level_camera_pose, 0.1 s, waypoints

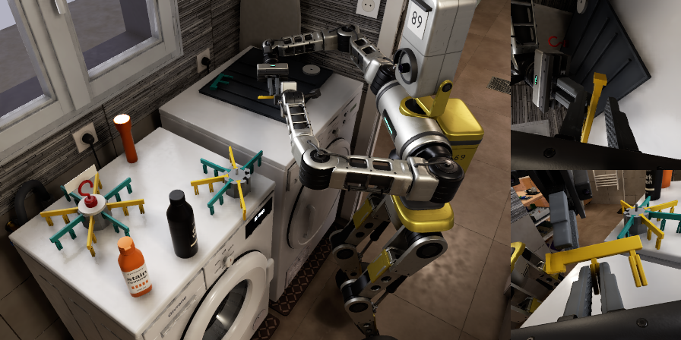R 71 842 1280, 5 33 -94, -100 0 -6, 11. L 104 824 1231, -5 50 86, 2 86 -50, 24. Base. Camera 1915, 0 69 73, 100 0 0
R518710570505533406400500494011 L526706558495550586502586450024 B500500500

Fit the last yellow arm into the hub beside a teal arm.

R518710570505533406400500494000 L526707560494550587503587450024
